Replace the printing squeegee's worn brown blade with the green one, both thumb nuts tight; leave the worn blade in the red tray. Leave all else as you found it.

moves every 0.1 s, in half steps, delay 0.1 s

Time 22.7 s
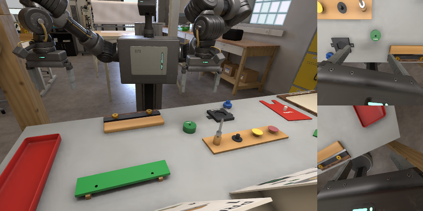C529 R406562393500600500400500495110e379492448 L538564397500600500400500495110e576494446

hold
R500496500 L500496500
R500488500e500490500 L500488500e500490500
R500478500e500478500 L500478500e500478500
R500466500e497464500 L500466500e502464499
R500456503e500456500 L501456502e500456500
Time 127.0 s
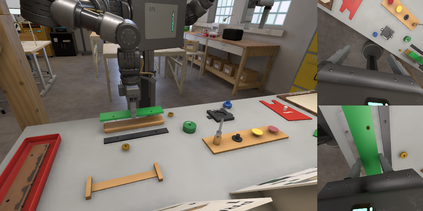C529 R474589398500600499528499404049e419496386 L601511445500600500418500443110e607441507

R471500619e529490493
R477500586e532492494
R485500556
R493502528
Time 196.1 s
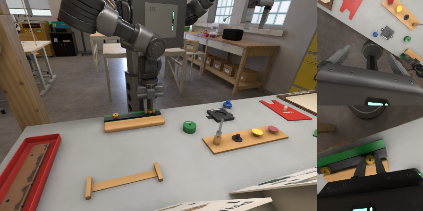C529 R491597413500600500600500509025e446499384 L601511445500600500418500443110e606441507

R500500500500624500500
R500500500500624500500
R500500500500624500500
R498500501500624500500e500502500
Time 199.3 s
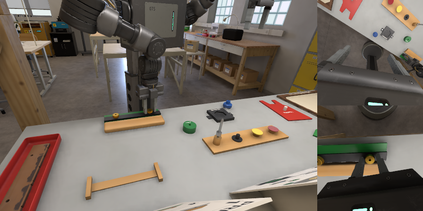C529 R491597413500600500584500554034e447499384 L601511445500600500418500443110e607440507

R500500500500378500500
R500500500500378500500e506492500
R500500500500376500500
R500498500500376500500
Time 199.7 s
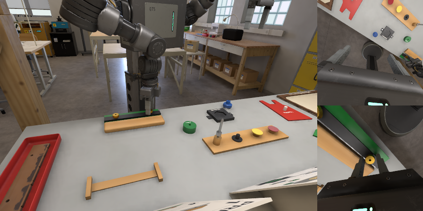C529 R491597413500600500518500598034e447497384 L601511445500600500418500443110e606441507

R498500501500376500500
R500500500500378500500e503492500
R500500500500378500500
R500498500500376500500
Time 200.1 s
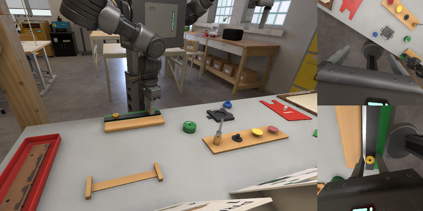C529 R491597413500600500438500579034e448496384 L601511445500600500418500443110e607440507

R500498500500378500500
R500500500500378500500e503490500
R500500500501384502500
R500500500501422502500
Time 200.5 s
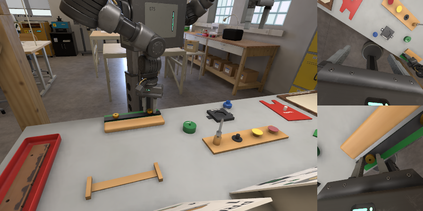C529 R491597413500600500400500508034e448495384 L601511445500600500418500443110e606440507

hold
R500500500500494500500
R498500501500500500466
hold
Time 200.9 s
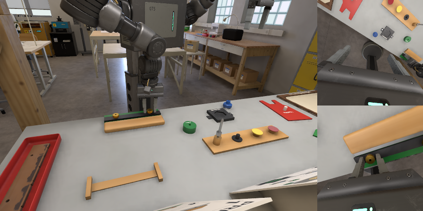C529 R491597413500600500401500483034e449494384 L601511445500600500418500443110e607440507

hold
hold
R500498500500508500500
R500500500500546500500
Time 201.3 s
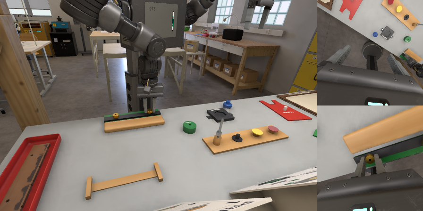C529 R491597413500600500401500484025e449494384 L601511445500600500418500443110e607440507

R500500500500590500500
R500500500500616500500e494504500
R500500500500622500500
R500500500500622500500
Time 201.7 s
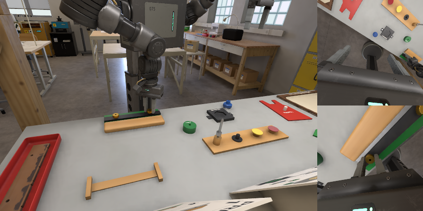C529 R491597413500600500409500542025e448495384 L601511445500600500418500443110e606440507

R500500500500622500500e497504500
R500500500500624500500
R500500500500624500500
R500500500500624500500
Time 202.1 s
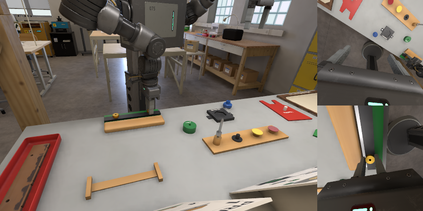C529 R491597413500600500470500595025e448496384 L601511445500600500418500443110e607440507

R500500500500624500500e501502502
R500500500500622500500
R500500500500622500500
R500500500500622500500
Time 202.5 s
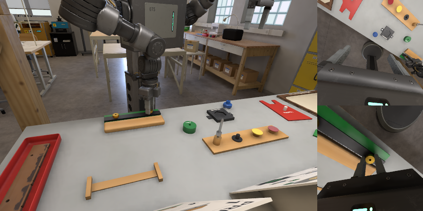C529 R491597413500600500551500586025e447497384 L601511445500600500418500443110e606441507

R500500500500622500500e503502500
R500500500500622500500
R501500502500624500500
R501500502500624500500
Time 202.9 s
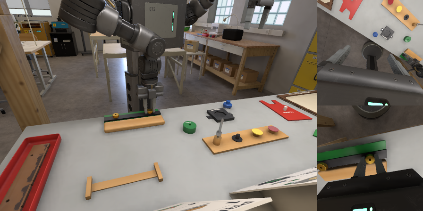C529 R491597413500600500598500521025e447498384 L601511445500600500418500443110e606441507

R500500500500624500500
R500500500500624500500e499502498
R500500500500624500500
R501500502500622500500
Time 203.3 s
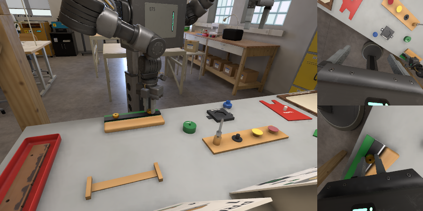C529 R491598413500600500581500441025e446500384 L601511445500600500418500443110e606441507

R501500502500624500500
R501500502500622500500e499504498
R501500502500622500500
R500500500500622500500
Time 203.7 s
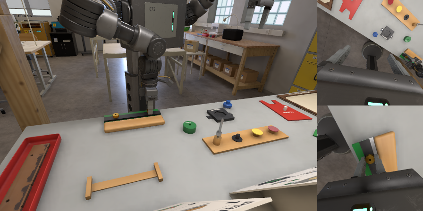C529 R491598413500600500510500400025e446501384 L600511445500600500418500443110e606441507

R500500500500616500500e497502500
R500500500500578500500
R500500500500534500500
hold
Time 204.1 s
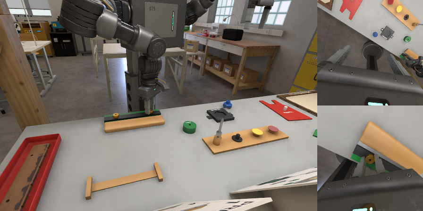C529 R491598413500600500448500415025e445501384 L601511445500600500418500443110e607440507

hold
hold
R500500500500500500514
R500500500500500500509
hold
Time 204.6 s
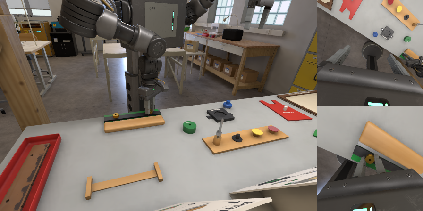C529 R491598413500600500447500415031e445502384 L601511445500600500418500443110e607440507

hold
hold
hold
R500500500500474500500
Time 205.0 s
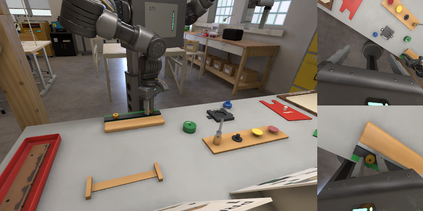C529 R491598413500600500447500415034e445502384 L601511445500600500418500443110e607440507

R500500500500430500500
R500500500500394500500
R498500501502380499500e501490502
R498500501502378499500
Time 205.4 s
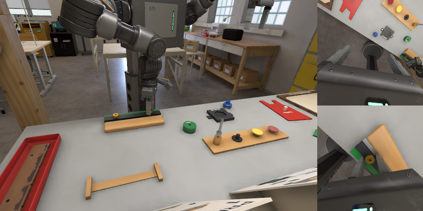C529 R491598413500600500493500400034e445502384 L601511445500600500418500443110e607440507

R500498500500376500500
R500498500500376500500
R501500502500378500500e504494499
R500500500500376500500
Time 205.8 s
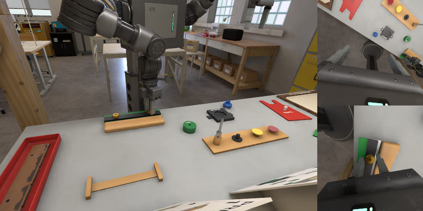C529 R491598413500600500570500428034e446500384 L601511445500600500418500443110e606441507

R500500500500376500500
R500500500500376500500e504494499
R501500502500376500500
R500498500500376500500
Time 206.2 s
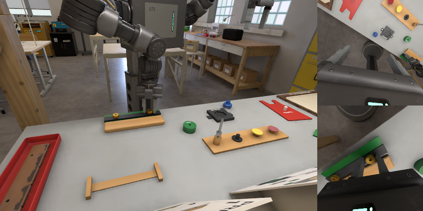C529 R491598413499600500600501504034e446499384 L601511445500600500418500443110e606441507

R500500500500376500500e503492500 Le499500498
R500500500502378499500
R500500500502376499500
R500500500500378500500e506492500
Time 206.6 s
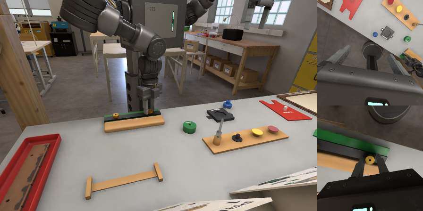C529 R491598413500600500564500577034e447498384 L601511445500600500418500443110e606441507

R500500500500378500500
R500498500500376500500
R500498500500376500500
R500500500500376500500e503494500
